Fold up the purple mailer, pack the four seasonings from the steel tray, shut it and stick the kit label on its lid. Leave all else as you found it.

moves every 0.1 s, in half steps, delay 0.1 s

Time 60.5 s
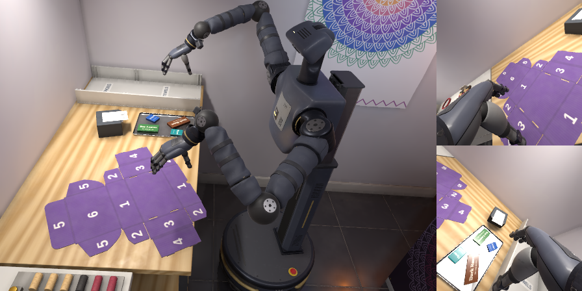C538 R466674604500600500401500486096t515488623i521606624m504606625r487607622l472604602e556612653 L476691464500600500599500514096t515512623i521394624m504394625r487393622l472396602e548681415

hold
B496500497
B486500491
B473500482
B461501473
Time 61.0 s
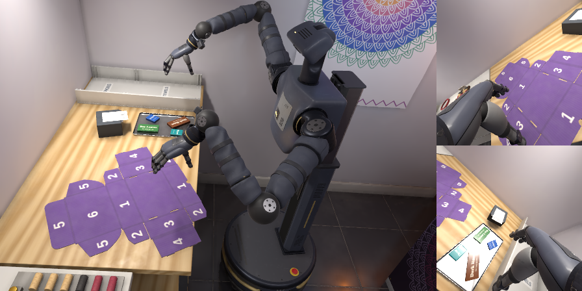C538 R469675607501600500401501487096t515488623i521606624m504606625r487607622l472604602e560612654 L477692466501600500599499513096t515512623i521394624m504394625r487393622l472396602e549681416

R513494505 L511492504 B451502465
B443502462
B439502461
L502500499 B438502460
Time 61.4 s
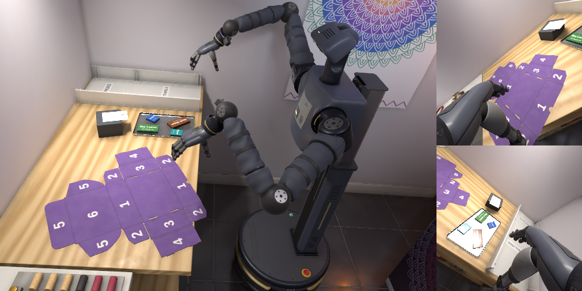C538 R506674626500600500400500499096t515488623i521606624m504606625r487607622l472604602e602612661 L497691485500600500600500501096t515512623i521394624m504394625r487393622l472396602e561681426

R501498497 B441502460
B446502464
B455501470
B465501478
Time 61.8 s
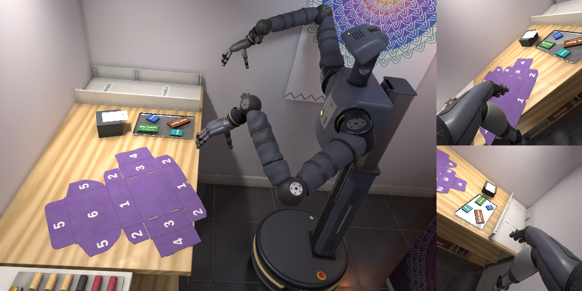C538 R538674638499600500400500510096t515488623i521606624m504606625r487607622l472604602e633612663 L514691499500600500600500490096t515512623i521394624m504394625r487393622l472396602e571681433

B478501486
R489502496 L493506494 B491500495
B499500504
B501500512
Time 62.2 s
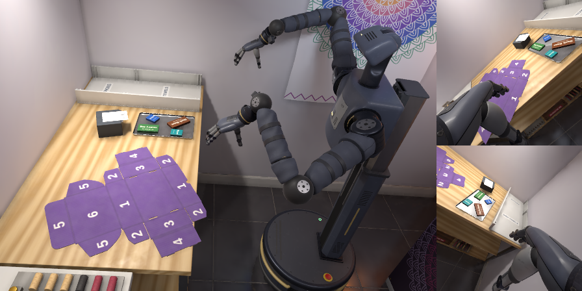C538 R549674640499600500401500513096t515488623i521606624m504606625r487607622l472604602e648612662 L521691502500600500599500487096t515512623i521394624m504394625r487393622l472396602e577681435

B500500520
B499500527
R505498496 B498500534
L501498497 B498500542
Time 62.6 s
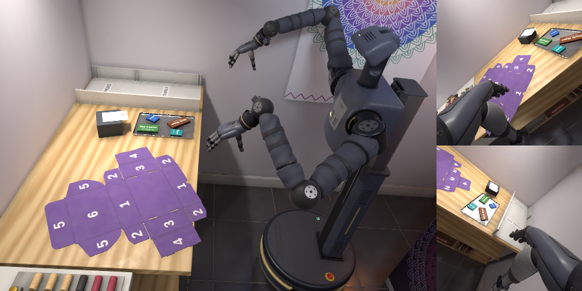C538 R541674630500600500400500505096t515488623i521606624m504606625r487607622l472604602e639612661 L524691491500600500600500495096t515512623i521394624m504394625r487393622l472396602e585681429

B497500549
R497500499 B497500555
L501500497 B497500561
B497500566
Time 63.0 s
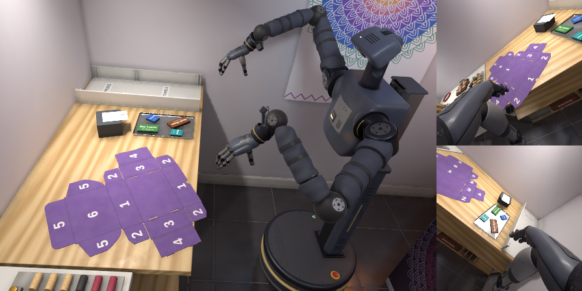C538 R530674612500600500400500491096t515488623i521606624m504606625r487607622l472604602e625612656 L533691471500600500600500509096t515512623i521394624m504394625r487393622l472396602e599681420

R501498497 B497500571
L502500499 B497500574
B497500577
B496500580
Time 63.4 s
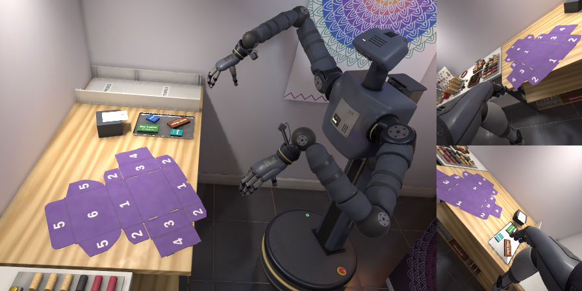C538 R517674576500600500406500467096t515488623i521606624m504606625r487607622l472604602e596612641 L555691440500600500594500533096t515512623i521394624m504394625r487393622l472396602e635681406

R502500499 B496500582
B496500583
B496500583
B496500582
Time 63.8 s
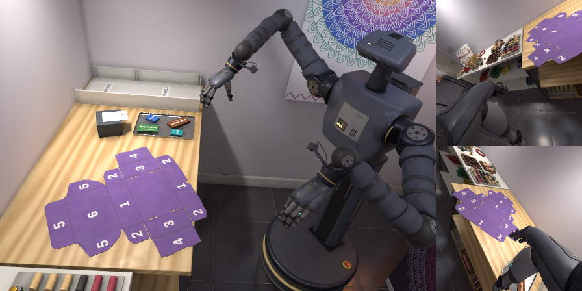C538 R513674542500600500415500447096t515488623i521606624m504606625r487607622l472604602e578612626 L580691418500600500585500553096t515512623i521394624m504394625r487393622l472396602e661681403

B496500580
B497500578
B497500575
B497500571
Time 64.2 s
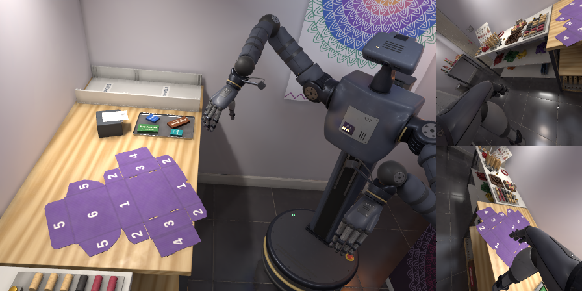C538 R519674501500600500433500426096t515488623i521606624m504606625r487607622l472604602e557612596 L616691400500600500567500574096t515512623i521394624m504394625r487393622l472396602e703681408

B496500566
R499500503 B497500561
B497500555
B498500549
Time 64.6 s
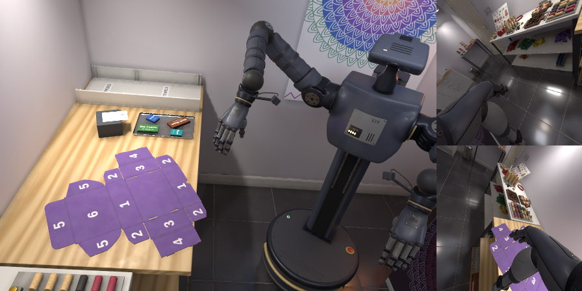C538 R528674477500600500446500416096t515488623i521606624m504606625r487607622l472604602e551612579 L641691394500600500554500584096t515512623i521394624m504394625r487393622l472396602e723681415

R498500501 L498500501 B498500542
B498500535
R499500503 L498500501 B498500528
B499500520
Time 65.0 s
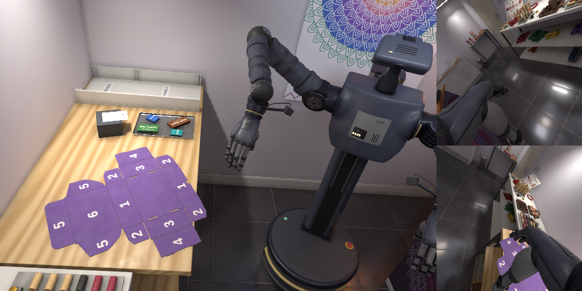C538 R537674461500600500457500410096t515488623i521606624m504606625r487607622l472604602e547612564 L659691392500600500543500590096t515512623i521394624m504394625r487393622l472396602e739681424

R499500503 L498498501 B500500512
R498500501 L496500500
R498500501 B503500495
B508500484
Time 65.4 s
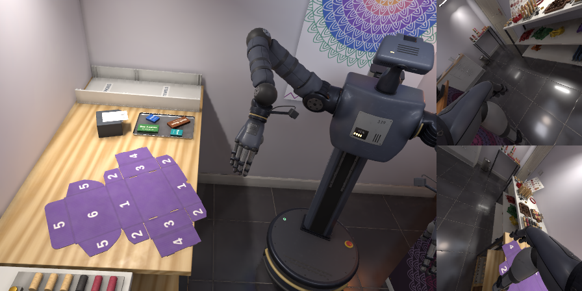C538 R539674457500600500460500408096t515488623i521606624m504606625r487607622l472604602e546612559 L664691391500600500540500592096t515512623i521394624m504394625r487393622l472396602e744681427

B514500474
R496502500 B519500464
L495502498 B524499455
B529499447
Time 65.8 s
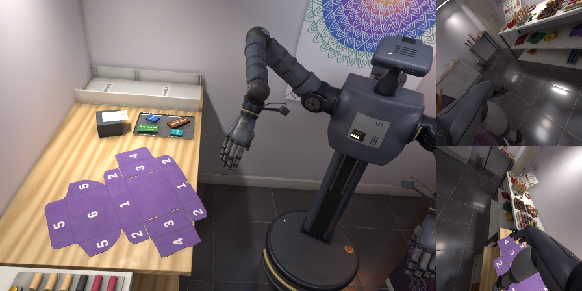C538 R528674464500600500451500413096t515488623i521606624m504606625r487607622l472604602e545612565 L645691386500600500549500587096t515512623i521394624m504394625r487393622l472396602e728682412

B533498441
R498502501 L497500499 B537498435
B540497429
B542497425
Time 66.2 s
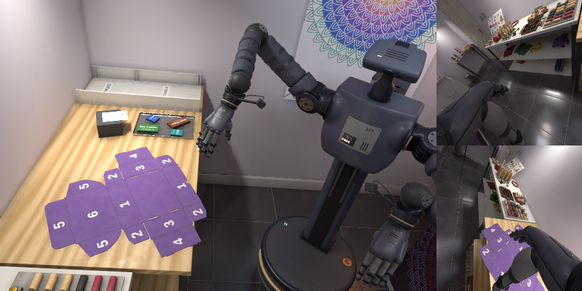C538 R508674479500600500435500424096t515488623i521606624m504606625r487607622l472604602e544612575 L608691380500600500565500576096t515512623i521394624m504394625r487393622l472396602e694681390

B544497422
B546497421
R499500503 B546496418
L498500501 B545496418
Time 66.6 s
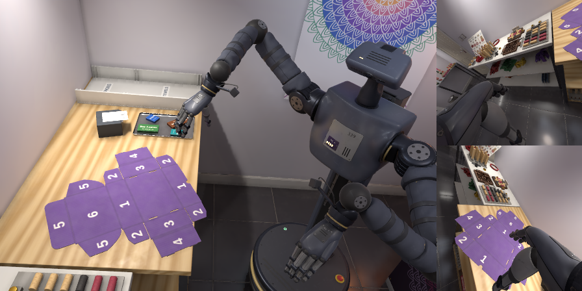C538 R489674503500600500418500442096t515488623i521606624m504606625r487607622l472604602e547613588 L561691383500600500582500558096t515512623i521394624m504394625r487393622l472396602e647681372

B544496422
B543497427
B541497430
R502498499 B538497434
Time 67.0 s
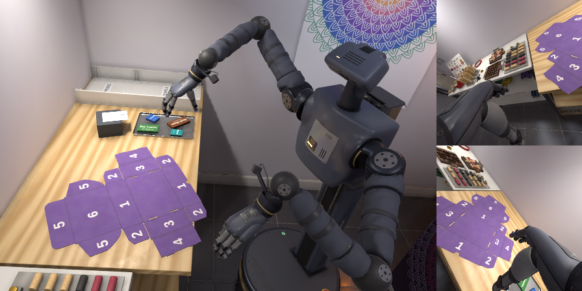C538 R477674527500600500408500460096t515488623i521606624m504606625r487607622l472604602e550613597 L523691395500600500592500540096t515512623i521394624m504394625r487393622l472396602e611681366

R502498499 B535497440
L503498501 B530498449
B526498457
R504498498 B521498464
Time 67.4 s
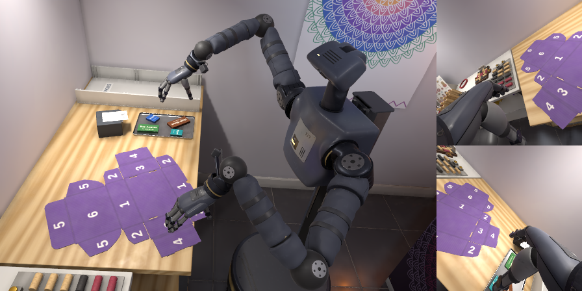C538 R470674550500600500403500477096t515488623i521606624m504606625r487607622l472604602e556613605 L492691411500600500597500523096t515512623i521394624m504394625r487393622l472396602e572681367

R503498497 L505498498 B516499473
B510499483
R503498497 B505499491
hold
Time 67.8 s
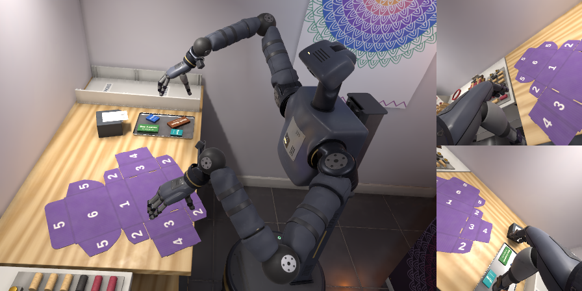C538 R468674558500600500401500484096t515488623i521606624m504606625r487607622l472604602e558612608 L480691418500600500599500516096t515512623i521394624m504394625r487393622l472396602e554681370

L504498498
hold
hold
hold
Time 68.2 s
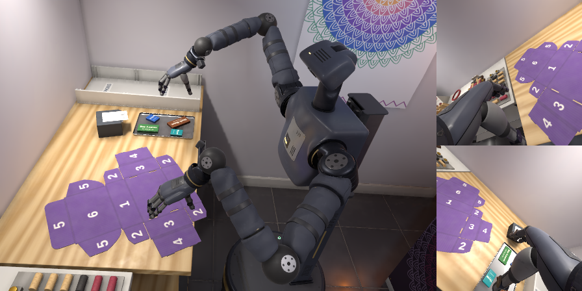C538 R469674558500600500401500484096t515488623i521606624m504606625r487607622l472604602e558612608 L481691418500600500599500516096t515512623i521394624m504394625r487393622l472396602e553681370

hold
hold
B500500500
R499498503
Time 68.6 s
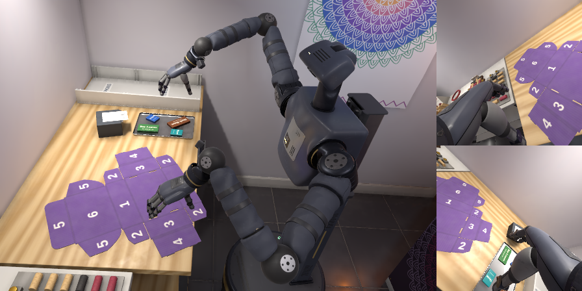C538 R469674559500600500401500484096t515488623i521606624m504606625r487607622l472604602e558612608 L481691419500600500599500516096t515512623i521394624m504394625r487393622l472396602e553681370

R498496510498502501500
R495494522497506503500
R492490539496508506500
R489486553494510507500
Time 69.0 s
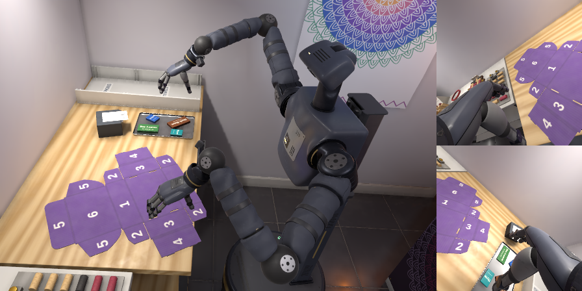C538 R468673562498600498401498487096t515488623i521606624m504606625r487607622l472604602e559613609 L480691418500600500599500516096t515512623i521394624m504394625r487393622l472396602e553681370

R488486565493512508500
R486488575493514508500
R487492583490516507500
R490500588488518508500
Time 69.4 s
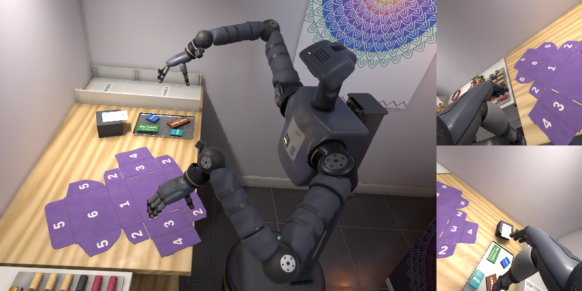C538 R465670579491599492400491499096t515488623i521606624m504606625r487607622l472604602e566624618 L481691419500600500599500516096t515512623i521394624m504394625r487393622l472396602e553681370

R488512589488516508500
R488524585485516507500
R487538577484514503500e509584524
R480550562483510501500e493594519
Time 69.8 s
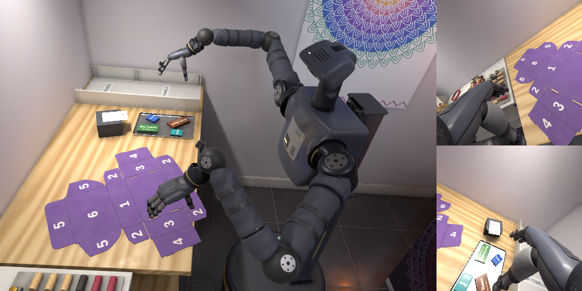C538 R462674595485597483401487511096t515488623i521606624m504606625r487607622l472604602e570636623 L481691419500600500599500516096t515512623i521394624m504394625r487393622l472396602e553681370

R473560543483506501500e483598512
R466568522485504500500e470596501
R456572496486498498500e452594491
R449572471488492497500e443586480
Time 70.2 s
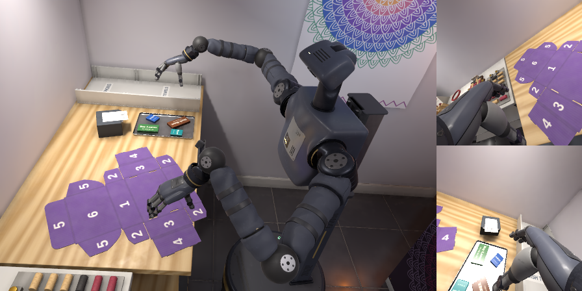C538 R456687603485594471402489516096t515488623i521606624m504606625r487607622l472604602e566657625 L481691419500600500599500516096t515512623i521394624m504394625r487393622l472396602e553681370

R439562444490488498500e429574469
R436556422494484496500e422566459
R431540402497480499500e411548450
R430524387502478499500e407532441
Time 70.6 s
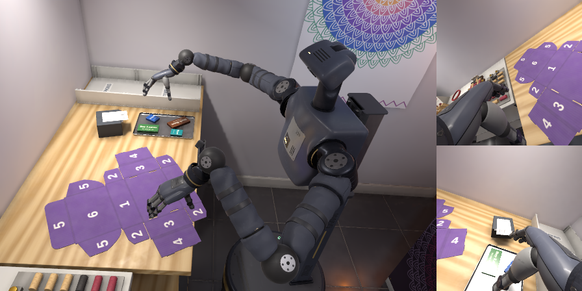C538 R442701589491592463400493506096t515488623i521606624m504606625r487607622l472604602e551674619 L481691419500600500599500516096t515512623i521394624m504394625r487393622l472396602e553681370

R433508377507476501500e406514435
R442502373511472499500e411500431
R456498371514470496500e417488428
R467494374517470494500e422476426
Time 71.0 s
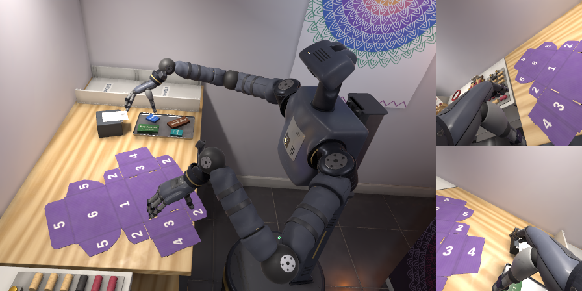C538 R429703562500595467401494485096t515488623i521606624m504606625r487607622l472604602e530678604 L481691419500600500599500516096t515512623i521394624m504394625r487393622l472396602e553681370

R473484385520472495500e431468426
R481476396521474497500e442462430
R485470410522478499500e453458436
R489466424521480502500e460456441
